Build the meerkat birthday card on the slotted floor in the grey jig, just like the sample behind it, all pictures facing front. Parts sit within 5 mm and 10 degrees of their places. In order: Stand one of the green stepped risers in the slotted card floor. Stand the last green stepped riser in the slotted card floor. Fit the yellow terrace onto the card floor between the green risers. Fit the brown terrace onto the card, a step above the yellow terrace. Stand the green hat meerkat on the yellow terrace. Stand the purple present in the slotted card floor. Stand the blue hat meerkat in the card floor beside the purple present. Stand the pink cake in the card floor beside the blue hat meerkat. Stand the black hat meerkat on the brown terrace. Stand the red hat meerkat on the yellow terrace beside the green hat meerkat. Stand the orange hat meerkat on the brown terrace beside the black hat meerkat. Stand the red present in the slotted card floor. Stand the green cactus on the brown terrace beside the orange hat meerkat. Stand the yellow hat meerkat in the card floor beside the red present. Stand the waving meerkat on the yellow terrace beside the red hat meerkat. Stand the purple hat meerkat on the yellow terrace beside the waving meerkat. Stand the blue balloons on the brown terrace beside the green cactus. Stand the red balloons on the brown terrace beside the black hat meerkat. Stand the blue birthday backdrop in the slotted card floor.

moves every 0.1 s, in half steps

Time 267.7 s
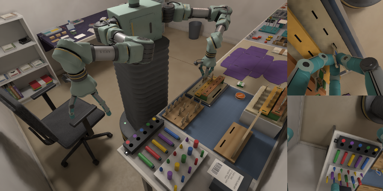C543 R440619365500600500585500553142t500418647i571541647m429541647e493582404 L592677478496600504430495571000t500510646i505496645m494496645e623600538

hold
hold
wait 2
L498500502500498500500
L498504502500496502500
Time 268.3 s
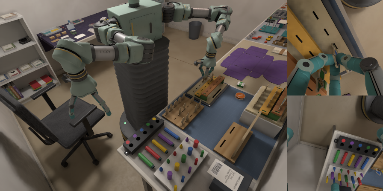C543 R440619365500600500585500553142t500418647i571541647m429541647e493582404 L592677477496600503430495571000t500510646i505496645m494496645e623600537

L499506504500494502500
L500506502
L500506502
L498506502
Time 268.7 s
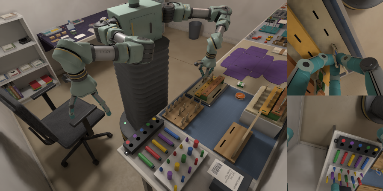C543 R440619365500600500585500553142t500418647i571541647m429541647e493582404 L592678477495600503428494569000t500510646i505496645m494496645e623601538

L498506502
L498508502
L498510502
L498512502
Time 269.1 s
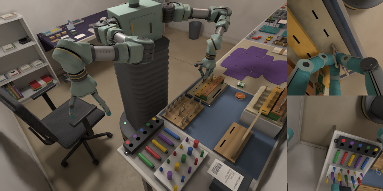C543 R440619365500600500585500553142t500418647i571541647m429541647e493582404 L592680477495600503428494569000t500510646i505496645m494496645e623602538

L498508502
hold
hold
hold
